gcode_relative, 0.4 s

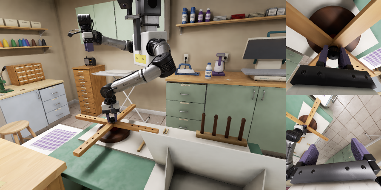R 508 99 497, 0 0 -100, 0 -100 0, 94. L 480 398 110, 0 0 -100, 95 -32 0, 31. Base. Camera 657 1183 520, -41 -85 -33, -89 45 -4

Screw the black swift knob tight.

T2 G91 G1 X0.0 Y0.0 Z-0.3 A-0.1 B0.0 C-44.6 S16.4
